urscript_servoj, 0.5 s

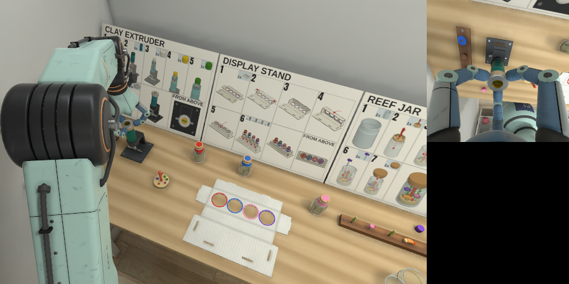R joints -33 24 84 -6 64 144, 442 284 130, -1 0 -100, -34 -94 0, 31, tips 0 -24 132, 21 11 132, -20 12 132. Torso joints 201. Base. Camera 42 -145 755, 57 22 -79, 40 -92 4
servoj([-0.5700, 0.4120, 1.4649, -0.1032, 1.1225, 2.5219])
rq_move(199)
set_thumb([0.000, -0.024, 0.132])
set_index([0.021, 0.011, 0.132])
set_middle([-0.020, 0.012, 0.132])
set_torso([0.201])
set_base([0.000, 0.000, 0.0000])

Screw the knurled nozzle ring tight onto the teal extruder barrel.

servoj([-0.5701, 0.4105, 1.4667, -0.1015, 1.1200, 2.6114])
rq_move(186)
set_thumb([0.000, -0.028, 0.133])
set_index([0.024, 0.013, 0.132])
set_middle([-0.024, 0.014, 0.132])
set_base([0.000, 0.000, -0.0001])
